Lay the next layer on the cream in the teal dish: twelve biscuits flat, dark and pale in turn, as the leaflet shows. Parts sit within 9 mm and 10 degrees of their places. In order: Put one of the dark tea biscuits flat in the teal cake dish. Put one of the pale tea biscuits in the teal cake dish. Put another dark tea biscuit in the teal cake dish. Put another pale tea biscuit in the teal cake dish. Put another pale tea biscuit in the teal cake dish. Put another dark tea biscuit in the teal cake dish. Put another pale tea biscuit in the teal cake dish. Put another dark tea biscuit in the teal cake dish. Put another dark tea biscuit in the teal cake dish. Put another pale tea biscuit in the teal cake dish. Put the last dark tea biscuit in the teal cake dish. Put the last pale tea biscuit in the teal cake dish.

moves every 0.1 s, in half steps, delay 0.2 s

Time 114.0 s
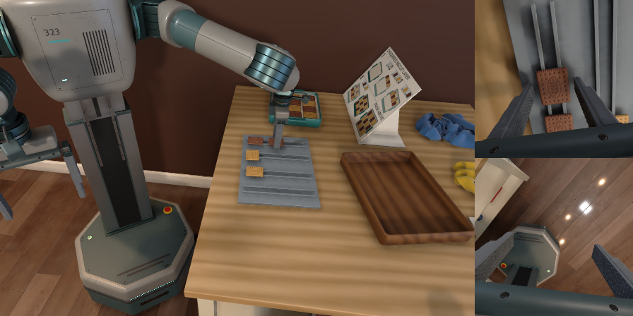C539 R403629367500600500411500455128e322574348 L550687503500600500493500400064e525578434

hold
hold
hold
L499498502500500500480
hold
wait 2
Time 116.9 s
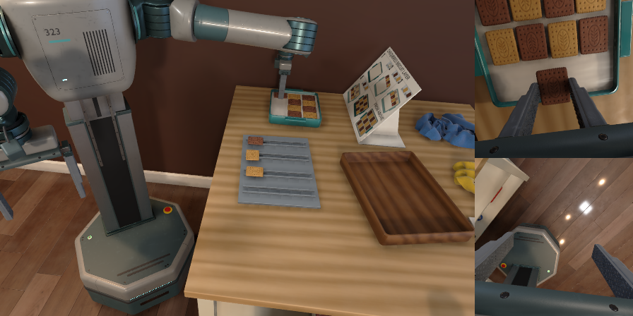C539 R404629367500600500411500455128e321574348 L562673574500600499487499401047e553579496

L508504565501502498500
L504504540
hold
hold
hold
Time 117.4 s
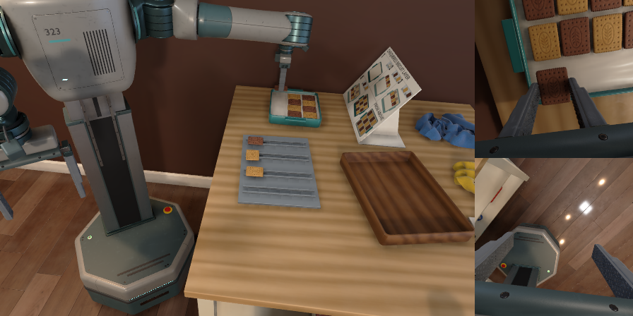C539 R404629367500600500411500455128e321574348 L565674591500600499486499401047e553580513

hold
L497508501
L497520501
L497534501
L497540501502500501500
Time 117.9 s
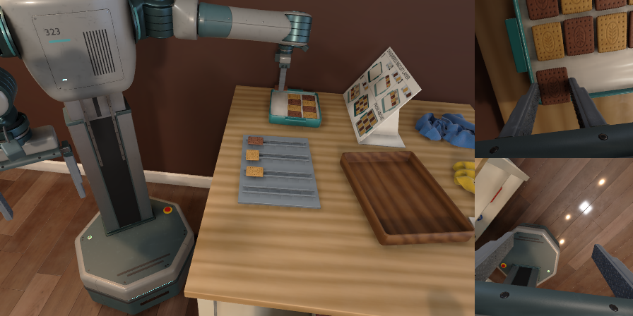C539 R404629367500600500411500455128e321574348 L565674592500600500486500401047e553580514

L497540501
L497534501
L497524501
L497516501
L497508501
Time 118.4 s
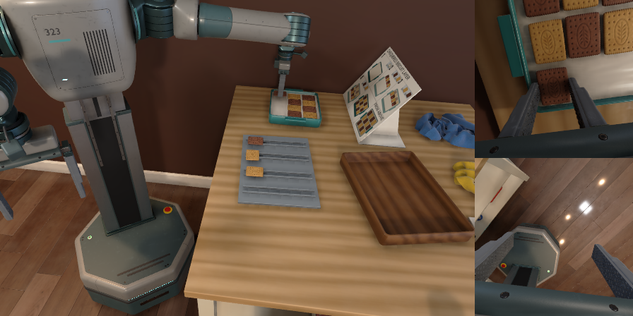C539 R404629367500600500411500455128e321574348 L565682592500600500486500401047e553581515

L497504501
hold
hold
hold
L497498501500500500510
L497498501500500500504
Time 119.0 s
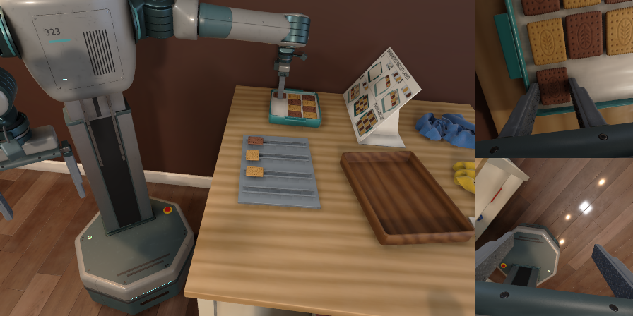C539 R404629367500600500411500455128e321574348 L565684592500600500486500401047e553582516

L497490501
L499478502
L496460491500508500500e503498476
L489444472498518499500e503494448
L477442442500530500500e504490423
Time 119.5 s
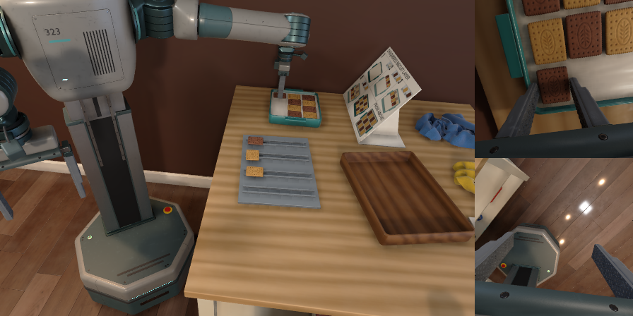C539 R404629367500600500411500455128e322574348 L565682592500600500486500401051e553582516

L464448408500540500500e501488393
L456464383500546500500
L451478368500550500500
L449488363498552499500
L448494362497552501500
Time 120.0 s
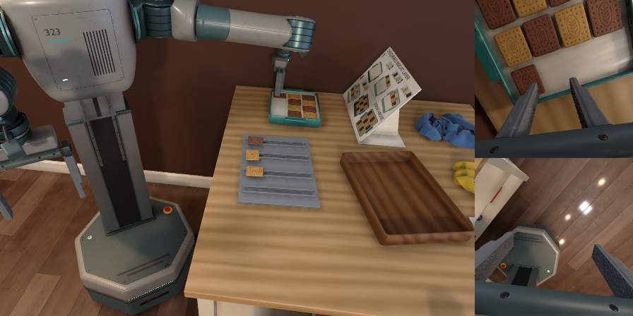C539 R404629367500600500411500455128e321574348 L560673578500600501464501407051e553580501

L446496361499552502500
L446498360499552502500
L446498360499552502500
L447498359499552502500
L447498359499552502500
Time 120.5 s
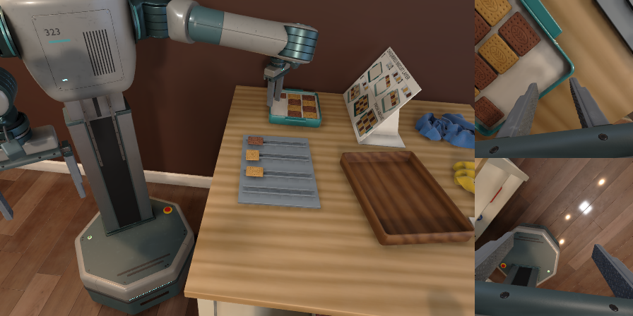C539 R404629367500600500411500455128e322574348 L550672551500600501434501425051e548577474

L447498359499552502500
L446498361499552502500
L446498361497552501500
L444498359497554501500
L446498361498552499500
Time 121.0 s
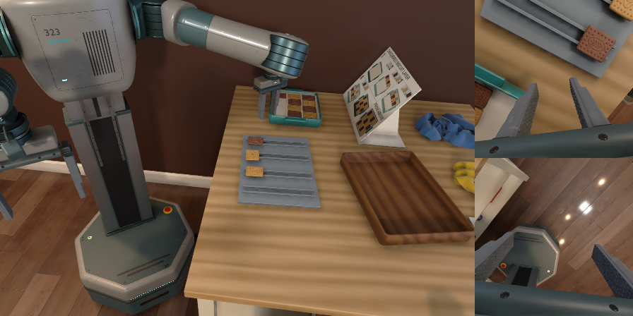C539 R404629367500600500411500455128e322574348 L540672524500600501412500452051e536576448

L446500360500552500500
L446504361500552500500
L450512370499550502500
L455524384497546501500
L465534411497538501500
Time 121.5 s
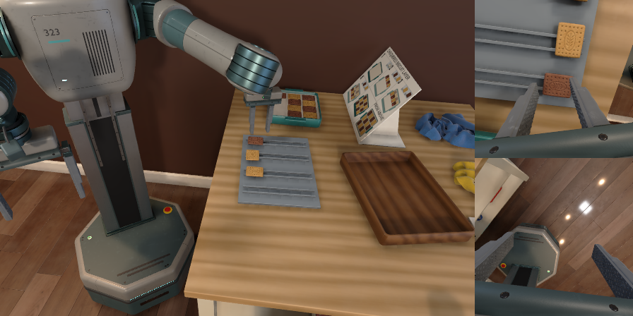C539 R403629367500600500411500455128e322574348 L530673497500600501401500485051e513574423

L477540442497528501500
L486534468499520502500
L494522487
hold
hold
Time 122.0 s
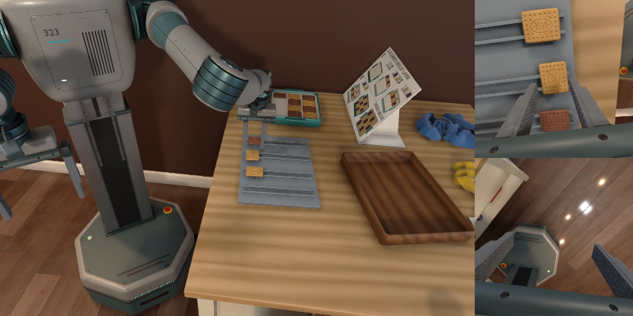C539 R403629367500600500411500455128e322574348 L525679482500600500400500507051e495578412

hold
hold
hold
hold
L502500504
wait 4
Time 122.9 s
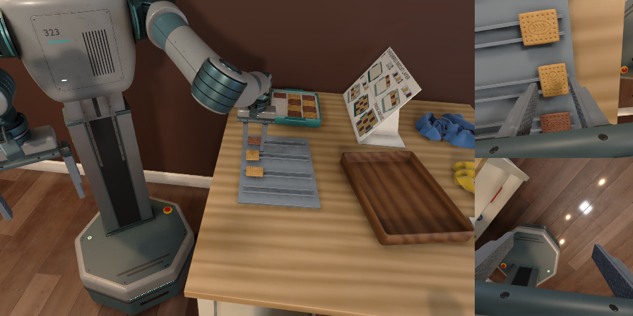C539 R403629367500600500411500455128e322574348 L525680482499600500400499508051e494579411

L499512502501500498513
L497526501
L497536501
L497536501
L498530503
L499522502498498499500
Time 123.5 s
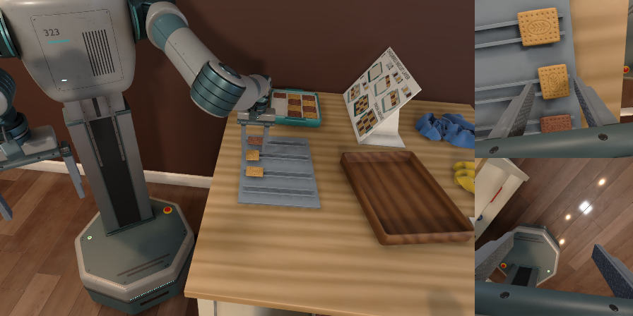C539 R403629367500600500411500455128e322574348 L525683482500600500400500509064e493582411

hold
hold
hold
L499500502
hold
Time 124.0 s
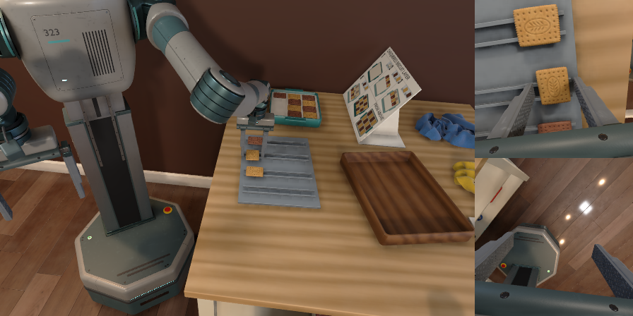C539 R403629367500600500411500455128e322574348 L525687482500600500400500508064e493586412

hold
L499500502500500500480
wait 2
L499498502
L499490502
L499478502500498500500
L502460508501492498500
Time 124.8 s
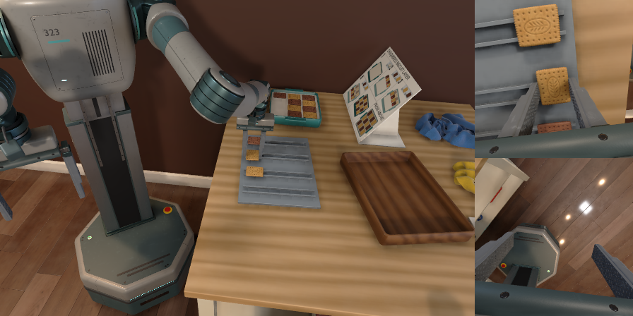C539 R403629367500600500411500455128e322574348 L525688482500600500400500508047e493586412

L506442517501482498500
L514432539501470498500e542436516
L526432566501460498500
L535444593501454498500
L542462613503450499500
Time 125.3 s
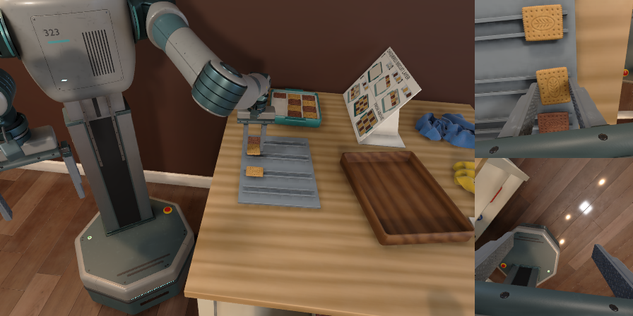C539 R403629367500600500411500455128e322574348 L525680484501600500400501500047e495580412

L545476620504448498500
L546488625504448498500
L546494625502448497500
L545498627502448497500
L547498628502448497500
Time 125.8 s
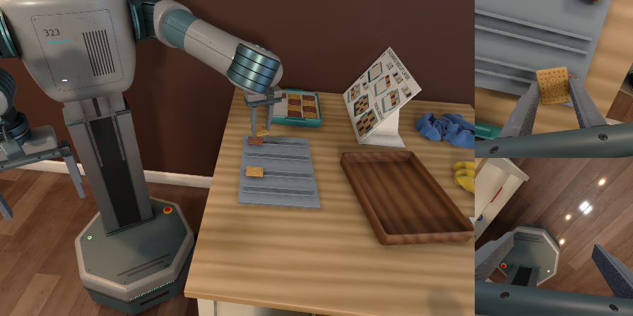C539 R403629367500600500411500455128e322574348 L533673503502600502405502468047e516575425

L548498626504448498500e584502606
L546498625504450498500e576498606
L546498625505450496500e569496607
L545498627503448495500e563500605
L546498625503448495500e555508610
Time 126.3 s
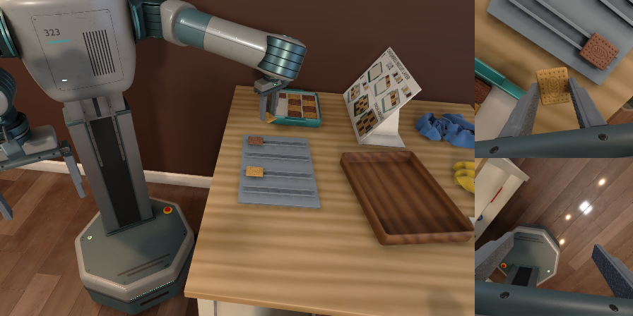C539 R404629367500600500411500455128e322574348 L543673527502600504422504438047e535576446

L546496625502448497500
L546496625502448497500
L545498627504448498500
L545498627505448496500
L542498621505452496500
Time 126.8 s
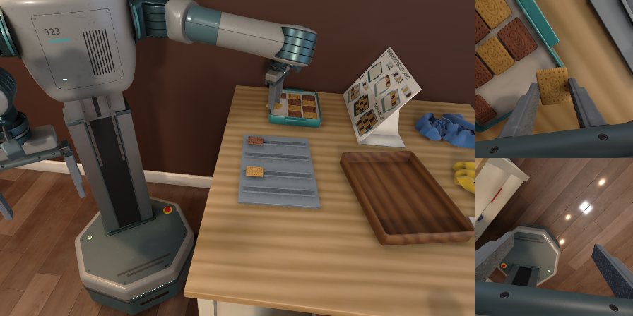C539 R404629367500600500411500455128e322574348 L552673551502600506448506415047e546576468

L538498609503456495500
L530500590502464497500
L523500567502472497500
L514502546501480498500
hold
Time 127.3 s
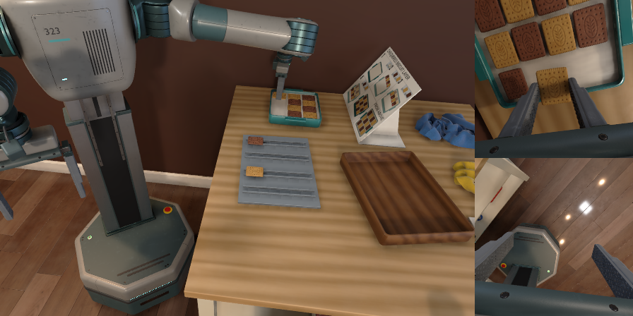C539 R404629367500600500411500455128e321574348 L561673573501600509477509403047e552578489

hold
hold
hold
hold
hold
hold
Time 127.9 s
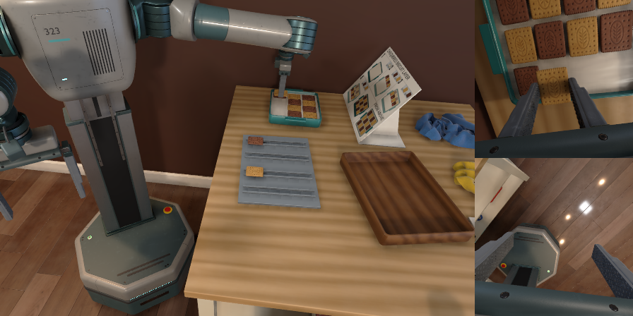C539 R404629367500600500411500455128e321574348 L563673579501600509486509401047e553578494

hold
L496496500
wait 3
L498510499
L498520499
L500534500498500499500
L499540502
L499540502
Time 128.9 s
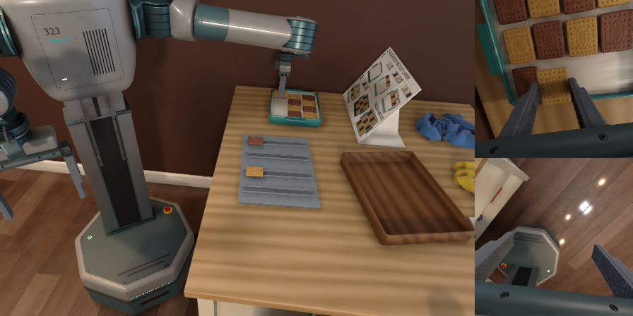C539 R404629367500600500411500455128e321574348 L563675579501600509486509401047e553578494

L497534501498500499500
L497524501
L497516501
hold
hold
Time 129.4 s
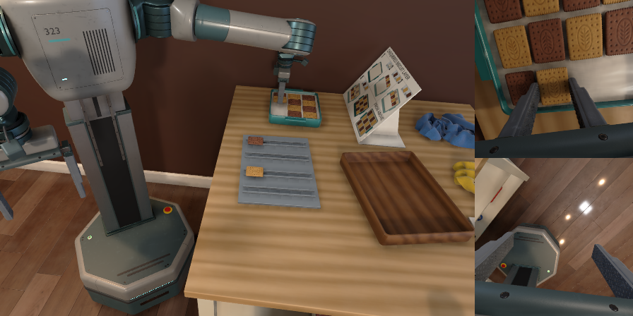C539 R404629367500600500411500455128e321574348 L563682579501600508486508401047e553581497

hold
hold
L498498499500500500510
L498498499500500500504
L498496499
L497484501
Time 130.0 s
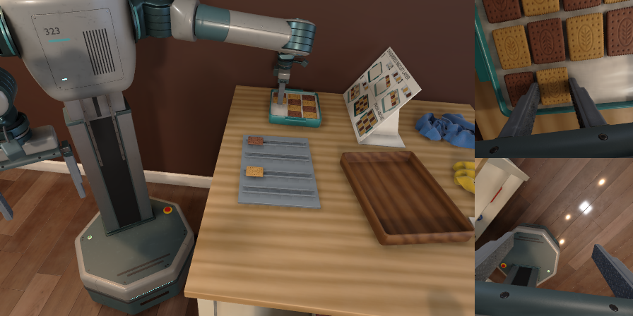C539 R404629367500600500411500455128e321574348 L563683579501600508486508401049e553581497

L497470498
L488454481
L478444459497500501500
L462448426
L451458399496498500500e483472399
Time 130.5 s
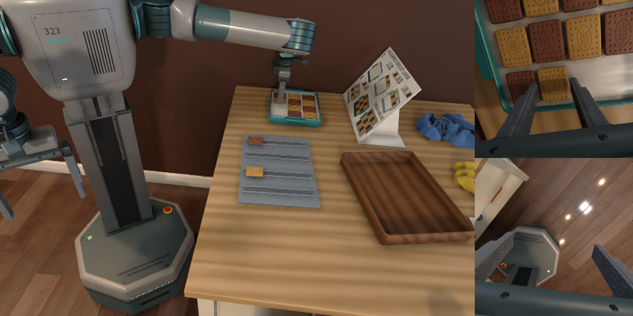C539 R404629367500600500411500455128e321574348 L563680578501600508486508401051e553580496

L444472380496498500500e475478385
L440484371496498500500
L437492367495498501500
L437496364
L436498366496498502500
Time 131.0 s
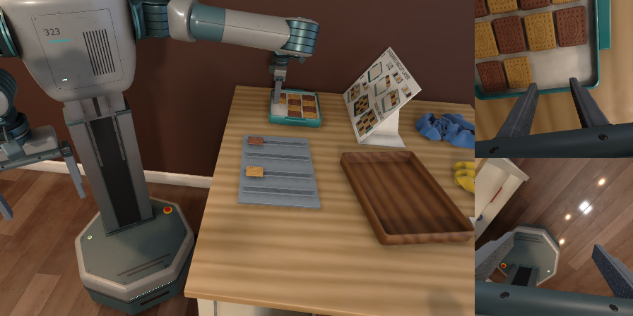C539 R404629367500600500411500455128e322574348 L554673560502600506486506401051e549575477

L434498365496498502500
L434498365495496501500
L434498365
L436502366495498501500
L437508367495498501500
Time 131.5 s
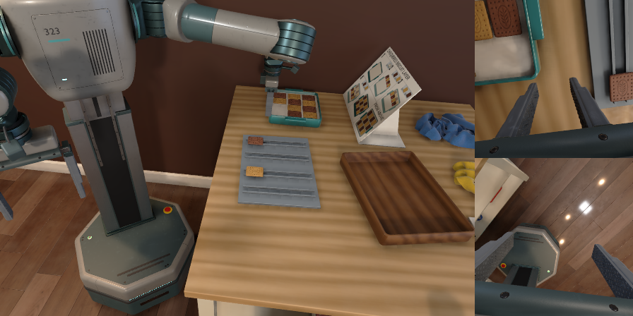C539 R404629367500600500411500455128e322574348 L542673534501600504488504401051e540570455

L442518382
L450528400496498502500
L465536430
L479538457
L489528479497500501500
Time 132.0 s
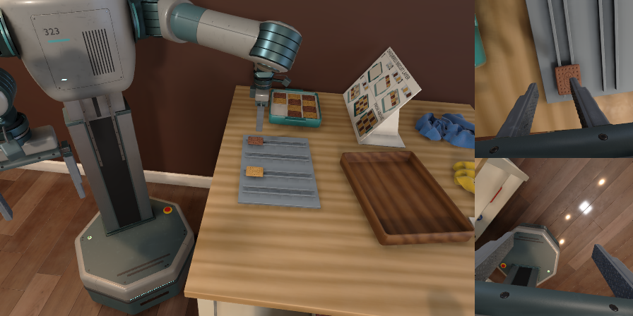C539 R403629367500600500411500455128e322574348 L531675509501600501489501401051e526566435

hold
hold
hold
hold
L498512503500500500513
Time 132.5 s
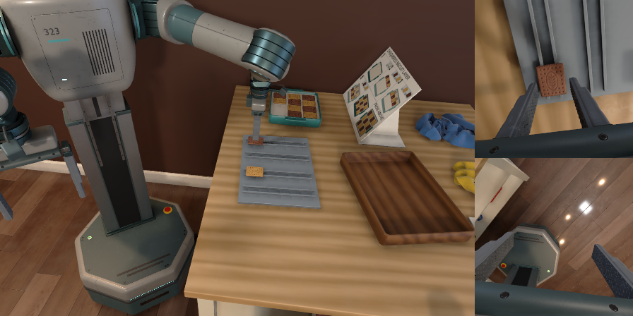C539 R403629367500600500411500455128e322574348 L529680504500600500490500401051e523569432

L500526504
L500536507
L500536507
L500530507
L501522503
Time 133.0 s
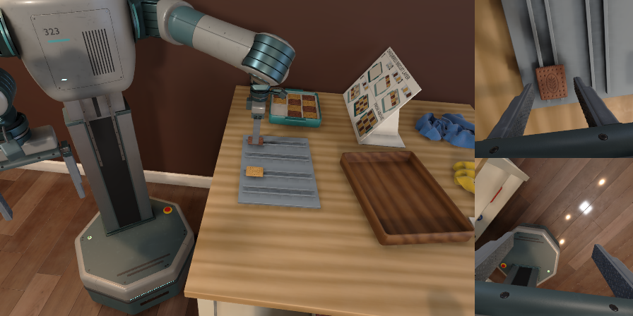C539 R403629367500600500411500455128e322574348 L529684504500600500490500401064e523572432

hold
hold
hold
hold
L499500502498498499480
hold
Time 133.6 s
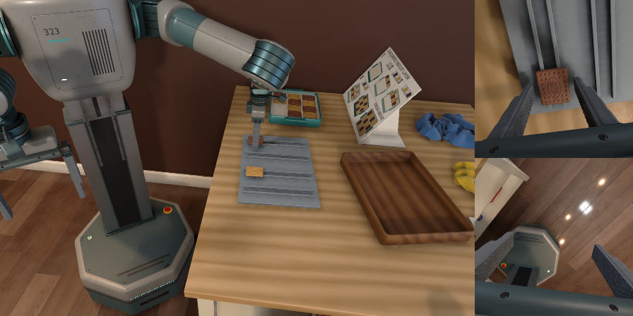C539 R403629367500600500411500455128e322574348 L529687504500600500490500401064e524576433

hold
L497498501500500500500
L497496501500500500496
L497486501
L500472504
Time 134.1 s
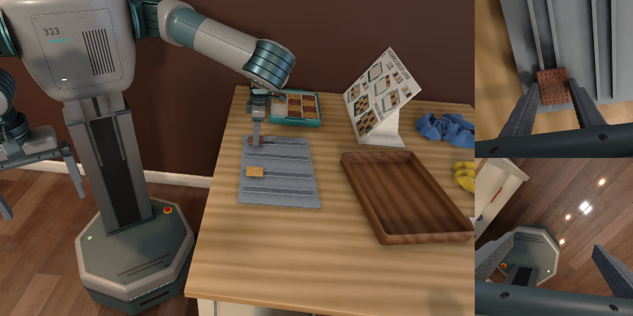C539 R403629367500600500411500455128e322574348 L529688504500600500490500400047e524576433

L503450514503502499500
L511432528
L525428555503502499500
L541434583504502500500
L552452608
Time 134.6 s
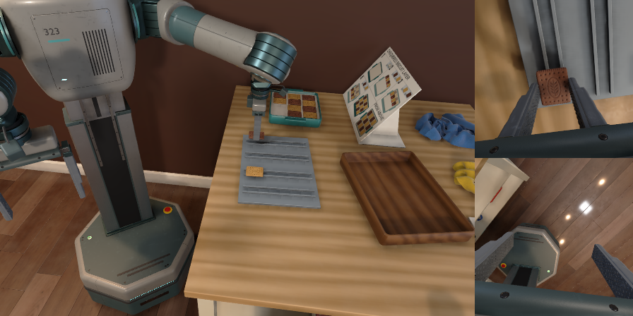C539 R403629367500600500411500455128e322574348 L530680506500600501490501401047e524572433

L560470622504502500500e567496587
L565484630505502499500
L564492631505502499500
L564496631507502497500
L564498631507502497500
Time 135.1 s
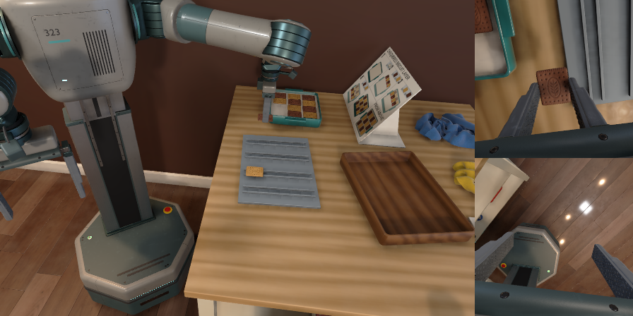C539 R404629367500600500411500455128e322574348 L541673527500600503488503401047e536568447

L565498630507502497500
L563498628505502499500
L558498618505502499500
L551500605
L540500582504502498500
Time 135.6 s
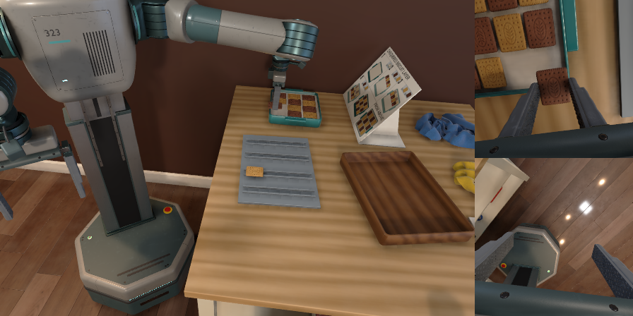C539 R404629367500600500411500455128e322574348 L554673552500600506487506401047e546573468

L527502560
L516500535
hold
L500498507
L498498503
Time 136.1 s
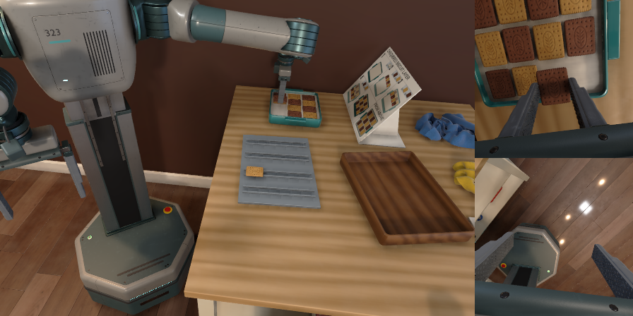C539 R404629367500600500411500455128e322574348 L561673565501600508486508401047e550576481

hold
hold
L497508501
L497520501
L497534501
L497540501
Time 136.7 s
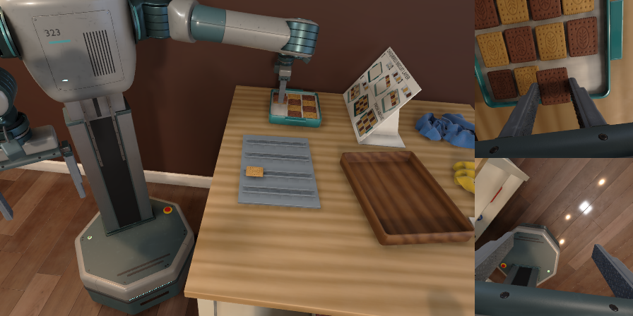C539 R404629367500600500411500455128e322574348 L561674566501600508486508401047e551576482

L497540501503500499500
L497534501
L497524501
L497516501
hold
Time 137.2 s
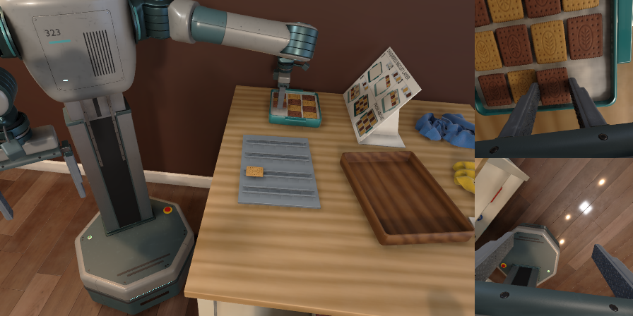C539 R404629367500600500411500455128e322574348 L561681566501600509486509401047e551580483

hold
hold
hold
L497498501500502500510
L497498501500502500504
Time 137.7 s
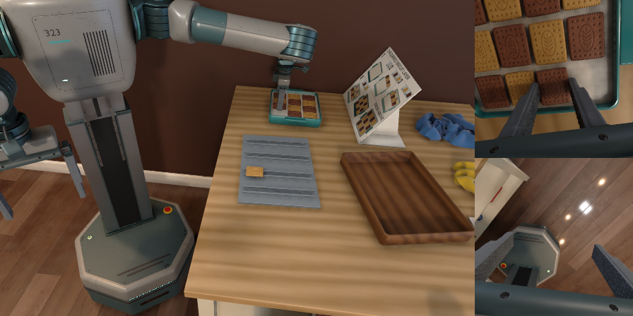C539 R404629367500600500411500455128e322574348 L561683566501600510486510401047e551581483

L498496499
L498484499498500499500
L498468496
L490450478
L481442454
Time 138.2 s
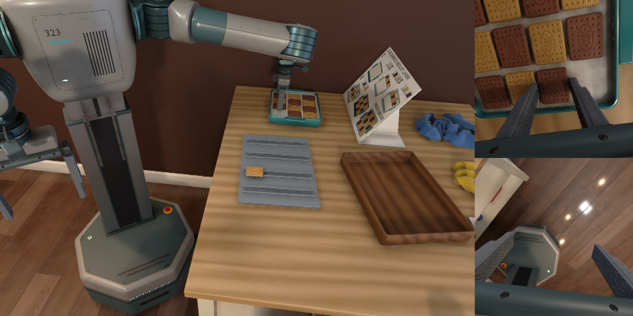C539 R404629367500600500411500455128e322574348 L561682566502600509485509402051e551581483

L470446417497498501500
L461458386
L453474365496498502500
L449486355496498502500
L447492352495498501500
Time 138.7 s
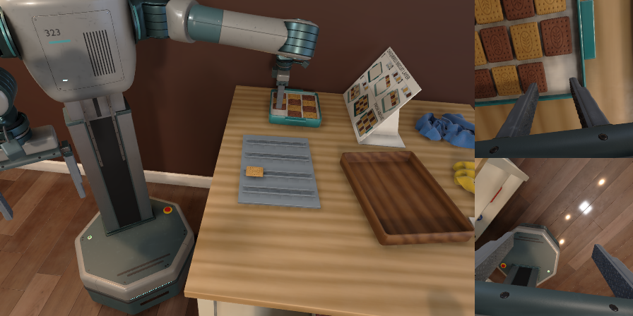C539 R404629367500600500411500455128e322574348 L557673553502600508486508401051e548574472

L447496352
L447496352
L447498352495500501500
L447498352
L448498350495498501500
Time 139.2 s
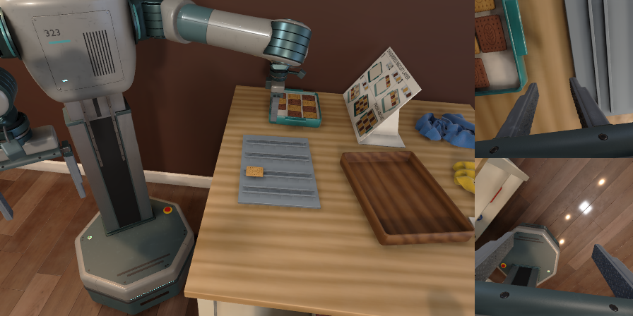C539 R404629367500600500411500455128e322574348 L547672524501600506487506401051e536568448

L448498350495498501500
L447498352
L448498350495498501500
L448498353
L449502351495498501500
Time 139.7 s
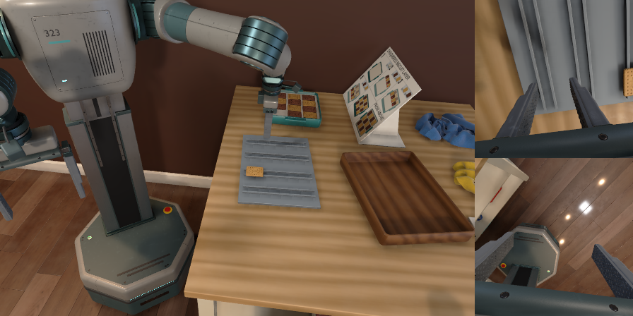C539 R403629367500600500411500455128e322574348 L537672495501600503488503401051e517561427

L449508355
L453518367
L462528389496500500500
L473536421
L482538452e472516485
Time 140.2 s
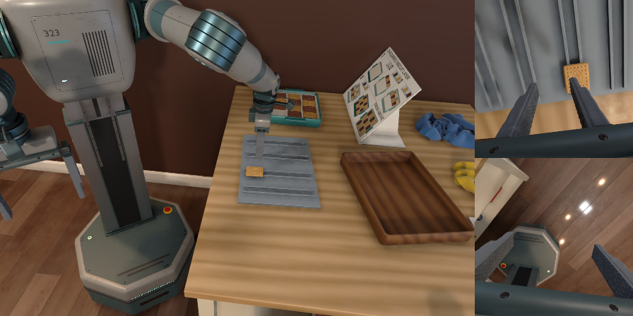C539 R403629367500600500411500455128e322574348 L528674467500600501489502401051e493555412

L491530476497500501500e493518496
hold
hold
hold
hold
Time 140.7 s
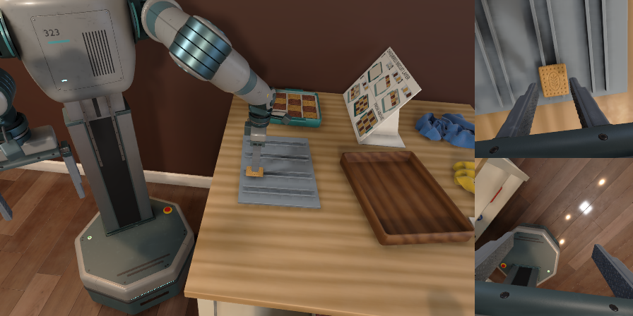C539 R403629367500600500411500455128e322574348 L525680458500600500489500401051e485557408

hold
hold
L500500504
L501500505
hold
L501498503
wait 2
L499512502500500500513
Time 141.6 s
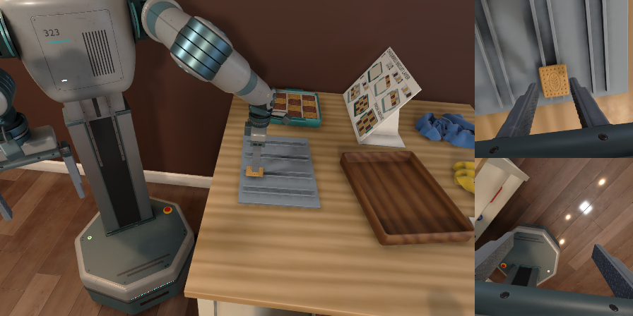C539 R403629367500600500411500455128e322574348 L525680459500600500489500401051e486558408

L499526502
L499536502500498500500
L499538502
L497530501
L497522501
hold
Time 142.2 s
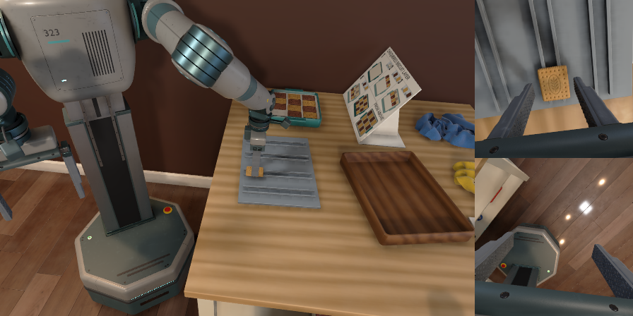C539 R403629367500600500411500455128e322574348 L525684458500600500490500401064e486562408

L499506502
hold
hold
hold
L499498502500500500480
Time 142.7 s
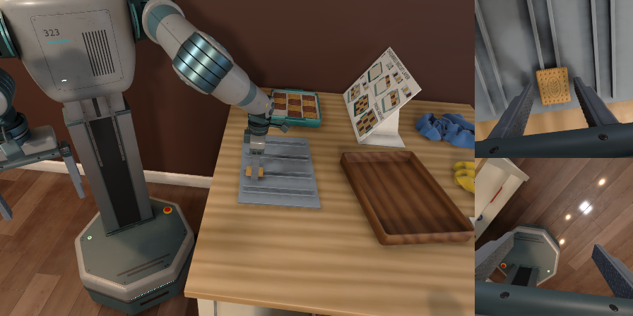C539 R403629367500600500411500455128e322574348 L525687458500600500490500401064e486565408

hold
hold
hold
L501498503
L501486503
L501470505
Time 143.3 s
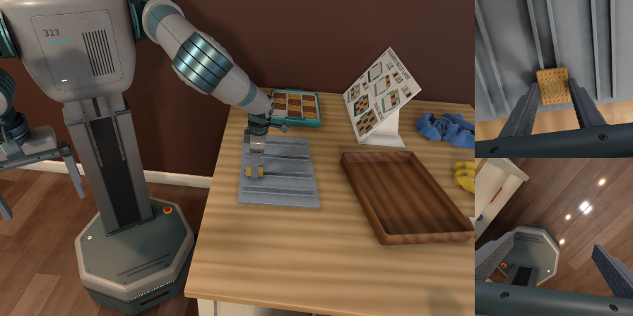C539 R403629367500600500411500455128e322574348 L525687458500600500490500401047e486565408

L504446516502500501500
L510428534
L522426569503502502500
L534436602e572466536
L544456629504502500500e598494551
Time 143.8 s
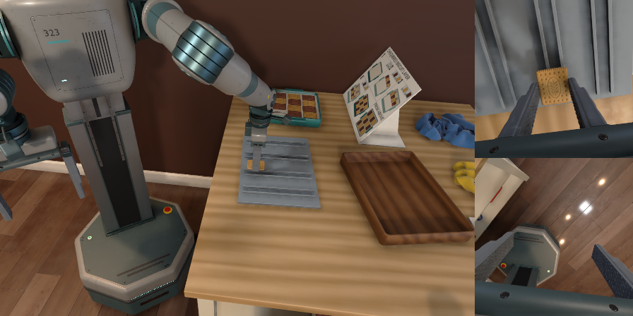C539 R403629367500600500411500455128e322574348 L526679461500600500490500401047e486560408

L550474642e611514559
L552488647504502500500e617530570
L551496649505502499500e618534580
L551498649e613538584
L550498651505502499500e606538587
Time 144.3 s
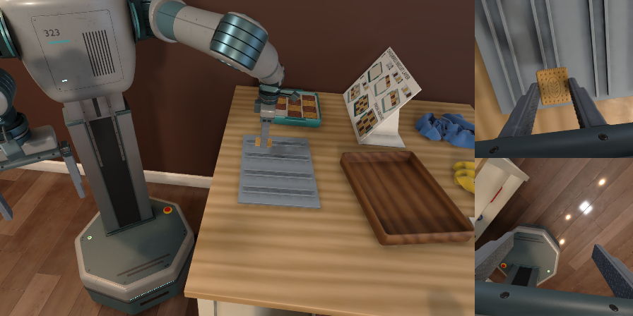C539 R403629367500600500411500455128e322574348 L535672485500600502488502401047e504557418

L551498652
L551498652505502499500
L550498651
L551498649505502499500
L551498649
